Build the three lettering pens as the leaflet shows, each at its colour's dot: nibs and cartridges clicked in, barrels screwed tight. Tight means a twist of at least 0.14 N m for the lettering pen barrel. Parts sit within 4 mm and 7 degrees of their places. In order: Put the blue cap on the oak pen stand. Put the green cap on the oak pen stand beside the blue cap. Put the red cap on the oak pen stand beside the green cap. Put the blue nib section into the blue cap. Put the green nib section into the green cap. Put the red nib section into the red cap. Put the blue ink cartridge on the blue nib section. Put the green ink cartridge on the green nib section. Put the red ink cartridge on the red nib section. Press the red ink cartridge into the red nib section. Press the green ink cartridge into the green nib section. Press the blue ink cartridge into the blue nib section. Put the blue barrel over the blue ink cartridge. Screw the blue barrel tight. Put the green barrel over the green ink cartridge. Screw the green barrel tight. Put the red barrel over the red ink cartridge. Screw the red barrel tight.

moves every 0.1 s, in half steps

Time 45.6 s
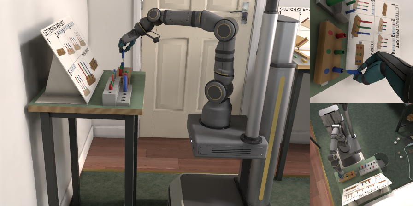C520 R467581640466582546418498443004t513527605i513550606m505537555e574547604

R499514501504500510500
R499518501
R501530501
R499544501
R500552500
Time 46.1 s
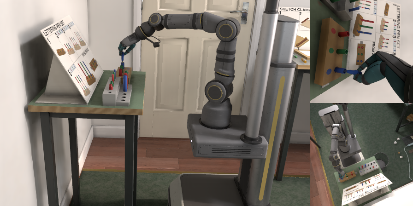C520 R467585640462579548418495443004t513527605i513550606m505537555e576547603

R499550501
R500540500
R500530500
R500518500
hold
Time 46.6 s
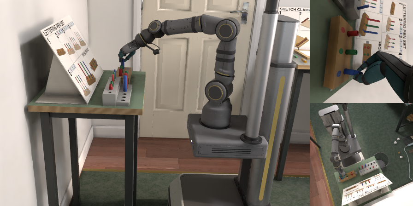C520 R467592640462579548418495443003t513527605i513550606m505537555e576547603

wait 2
R499504501t501504499i501496499
R499502501t501500500i500499500
Rt500499500i500501500
Rt500498500i500502500
Rt500498500i500502500
R499502501t500497500i499503500
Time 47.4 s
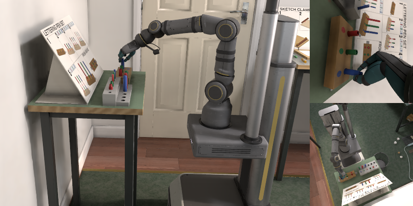C520 R467592640463579548418495443007t512525605i513552606m505537555e576547603

Rt500494500i499507500m500500502
Rt501496500i500505499m500501503
Rt500498500m500500504
Rm500501503
R499490499m500500502
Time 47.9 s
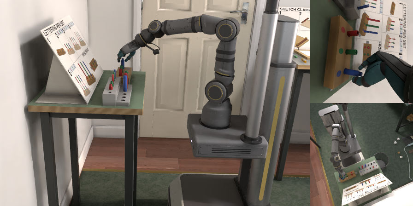C520 R467592640463579548418495443014t512521605i513558605m505537559e576547603

R500468494m500500502
R499456469t500501500i500499500m500499503e508500483
R497460428e515502473
R492476390500500497500
R491490367
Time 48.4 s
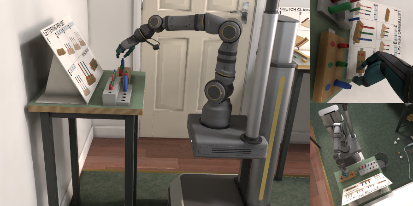C520 R466584628463579548418496443013t513522605i513557605m505536562e578547600

R491498359
R492502357
R492502357499500499500
R491502359
R491502359498500496500e487502476
